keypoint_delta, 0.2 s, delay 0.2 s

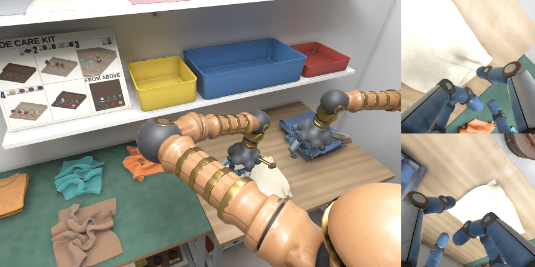R 416 725 758, -6 98 17, -94 0 -34, 54, tips 0 -45 179, -21 0 142, 0 29 179, -72 0 179. L 148 814 704, -20 98 -5, 23 0 -97, 50, tips 0 35 179, -21 0 142, 0 -35 179, -72 0 179. Base. Camera 920, 0 64 77, 100 -1 0

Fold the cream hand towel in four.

R500500500496500498504500501t500500500i500500501m500500500r500500500 L493538495500499496498499505i500500500m500500500r500500500
